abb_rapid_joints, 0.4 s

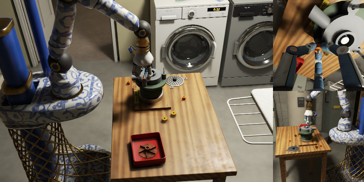R joints 15 12 12 116 -4 51 -9, 442 -27 966, 0 0 -100, 99 14 0, 10, tips 0 -14 146, 11 7 145, -10 6 146. Torso joints 508. Base. Camera 410 -1197 1784, -1 80 -61, 100 -3 -4
MoveAbsJ [15.2,12.3,12.5,116.5,-3.6,51.3,-8.7], vmax, fine, tool0;
g_MoveTo 10.2;
Set_thumb [0.0,-14.1,146.0];
Set_index [11.4,6.8,145.4];
Set_middle [-10.4,5.8,145.9];
Set_torso [508.1];
Set_base [0.0,0.0,0.0];

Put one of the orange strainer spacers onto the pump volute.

MoveAbsJ [15.2,12.2,12.5,116.5,-3.5,51.4,-8.7], vmax, fine, tool0;
g_MoveTo 13.5;
Set_thumb [0.0,-15.4,146.1];
Set_index [12.6,7.8,145.5];
Set_middle [-11.8,7.2,146.3];
Set_base [0.0,0.1,0.0];
